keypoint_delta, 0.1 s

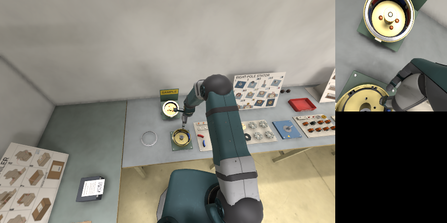R 114 856 471, -12 80 -59, 16 60 78, 6, tips 16 32 125, 16 62 125, 6 44 74. Base. Head 14 55. Camera 1758, 0 82 57, 100 0 0

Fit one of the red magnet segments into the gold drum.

R504495497499500500501505507t500499499i499501500m500500500 B500500500
